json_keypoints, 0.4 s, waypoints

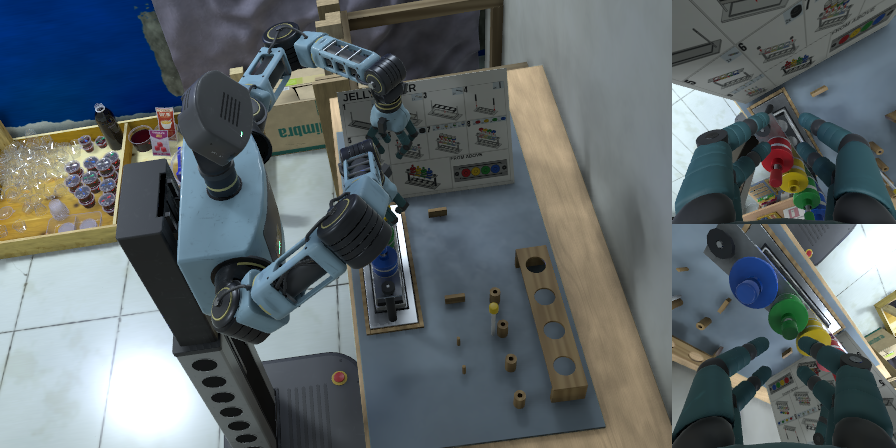R 343 87 251, 15 17 -97, -72 70 1, 29, tips 18 -23 131, 19 22 131, -19 22 131, -19 -22 131. L 386 284 239, 0 0 -100, 86 -51 0, 29, tips 19 23 131, 19 -23 131, -19 -22 131, -19 23 131. Base. Camera 335 -988 1601, -6 62 -79, 99 -8 -14
{"right": {"points": [325.7, 66.8, 367.7, 360.8, 70.1, 250.5, 325.6, 104.2, 251.1], "thumb": [18.5, -22.8, 130.6], "index": [18.6, 22.5, 130.9], "middle": [-18.6, 22.2, 130.8], "ring": [-18.6, -22.2, 130.8]}, "left": {"points": [385.9, 283.7, 359.3, 406.8, 271.5, 239.2, 364.3, 296.4, 239.4], "thumb": [18.7, 22.6, 130.9], "index": [18.6, -22.8, 131.0], "middle": [-18.6, -22.2, 130.7], "ring": [-18.6, 22.6, 130.9]}, "base": [0.0, 0.0, 0.000]}

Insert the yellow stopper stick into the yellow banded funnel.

{"right": {"points": [443.2, -50.4, 360.9, 474.7, -25.4, 245.0, 426.9, -7.9, 247.0], "thumb": [18.5, -23.8, 130.6], "index": [18.6, 23.5, 130.9], "middle": [-18.6, 23.2, 130.9], "ring": [-18.6, -23.2, 130.8]}, "left": {"points": [386.5, 282.8, 359.4, 407.4, 270.7, 239.3, 364.8, 295.6, 239.5], "thumb": [18.6, 23.2, 130.8], "index": [18.6, -22.6, 131.0], "middle": [-18.6, -22.4, 130.7], "ring": [-18.6, 22.5, 130.9]}}
